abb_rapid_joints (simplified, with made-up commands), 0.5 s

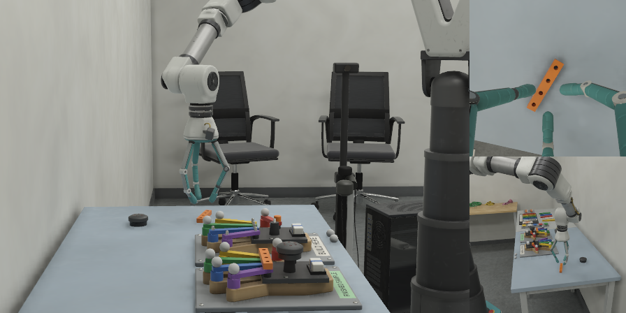R joints 56 79 -96 88 -96 50 -108, 366 -488 53, 0 1 -100, 50 -87 -1, 37, tips 0 -25 200, 22 12 200, -22 13 200. Torso joints 532. Base. Camera 1692 800 458, -74 -66 -16, -66 75 0
MoveAbsJ [55.9,78.6,-96.2,87.8,-96.5,50.2,-107.9], v10, fine, tool0;
g_MoveTo 37.4;
Set_thumb [0.0,-25.0,199.9];
Set_index [21.9,12.4,199.5];
Set_middle [-21.7,12.9,199.7];
Set_torso [531.7];
Set_base [0.0,0.0,0.0];

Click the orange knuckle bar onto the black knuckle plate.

MoveAbsJ [56.8,76.9,-99.6,85.9,-96.0,47.8,-107.8], v30, fine, tool0;
g_MoveTo 37.3;
Set_index [22.2,12.5,199.6];
Set_middle [-21.5,12.3,199.8];
Set_base [0.1,-0.1,0.0];
